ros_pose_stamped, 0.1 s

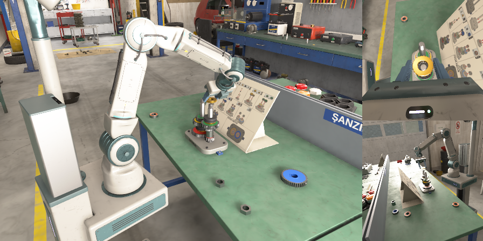R 501 -8 237, 18 68 -71, 97 -25 0, 50. Base. Camera -276 -767 644, 56 70 -43, 77 -63 -2
pose: {position: {x: 0.5010, y: -0.0075, z: 0.2371}, orientation: {x: -0.732, y: -0.564, z: -0.302, w: 0.233}}
gripper: {position: 0.0500}
base: {forward: 0.0000, left: 0.0000, turn_left: 0.000}

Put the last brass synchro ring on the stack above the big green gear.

pose: {position: {x: 0.5013, y: -0.0068, z: 0.2290}, orientation: {x: -0.732, y: -0.565, z: -0.302, w: 0.232}}
gripper: {position: 0.0393}
